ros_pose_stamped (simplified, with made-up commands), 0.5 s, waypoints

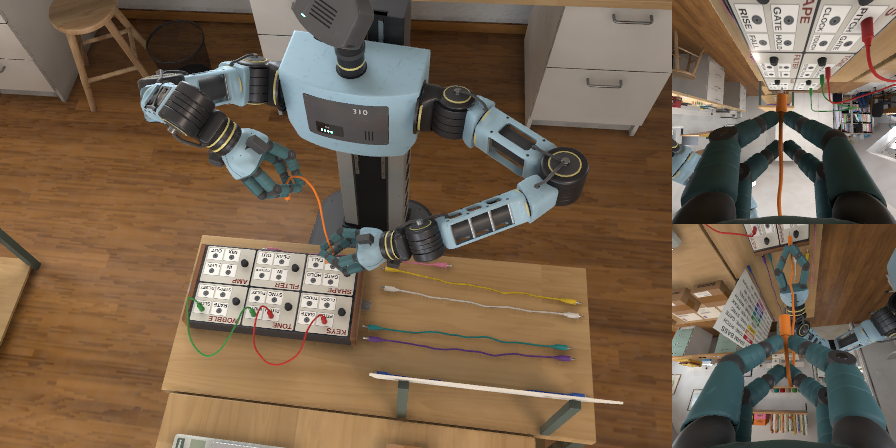R 444 -2 473, 3 67 -74, -100 4 0, 1, tips 19 -7 131, 19 11 131, -19 6 130, -19 -5 130. L 428 43 193, 11 -88 -45, 99 13 0, 3, tips 18 7 131, 19 -13 131, -19 -7 131, -19 6 131. Base. Camera 965 296 1383, -45 -19 -87, -26 96 -8
right_pose: {position: {x: 0.4438, y: -0.0017, z: 0.4731}, orientation: {x: -0.645, y: 0.675, z: 0.250, w: 0.258}}
right_gripper: {position: 0.0014}
right_thumb: {thumb_x: 0.0185, thumb_y: -0.0070, thumb_z: 0.1306}
right_index: {index_x: 0.0186, index_y: 0.0107, index_z: 0.1309}
right_middle: {middle_x: -0.0186, middle_y: 0.0060, middle_z: 0.1302}
right_ring: {ring_x: -0.0186, ring_y: -0.0054, ring_z: 0.1300}
left_pose: {position: {x: 0.4285, y: 0.0425, z: 0.1925}, orientation: {x: 0.561, y: 0.641, z: -0.346, w: 0.393}}
left_gripper: {position: 0.0032}
left_thumb: {thumb_x: 0.0183, thumb_y: 0.0066, thumb_z: 0.1314}
left_index: {index_x: 0.0186, index_y: -0.0128, index_z: 0.1310}
left_middle: {middle_x: -0.0186, middle_y: -0.0071, middle_z: 0.1310}
left_ring: {ring_x: -0.0186, ring_y: 0.0062, ring_z: 0.1313}
base: {forward: 0.0000, left: 0.0000, turn_left: 0.000}

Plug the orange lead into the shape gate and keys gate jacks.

right_pose: {position: {x: 0.4538, y: -0.0003, z: 0.4553}, orientation: {x: -0.619, y: 0.699, z: 0.240, w: 0.267}}
right_gripper: {position: 0.0000}
right_thumb: {thumb_x: 0.0185, thumb_y: 0.0021, thumb_z: 0.1267}
right_index: {index_x: 0.0186, index_y: -0.0035, index_z: 0.1249}
right_middle: {middle_x: -0.0186, middle_y: -0.0054, middle_z: 0.1244}
right_ring: {ring_x: -0.0186, ring_y: 0.0052, ring_z: 0.1245}
left_pose: {position: {x: 0.4298, y: 0.0400, z: 0.1881}, orientation: {x: 0.563, y: 0.663, z: -0.324, w: 0.373}}
left_gripper: {position: 0.0000}
left_thumb: {thumb_x: 0.0183, thumb_y: -0.0037, thumb_z: 0.1265}
left_index: {index_x: 0.0186, index_y: 0.0018, index_z: 0.1251}
left_middle: {middle_x: -0.0186, middle_y: 0.0049, middle_z: 0.1244}
left_ring: {ring_x: -0.0186, ring_y: -0.0056, ring_z: 0.1246}
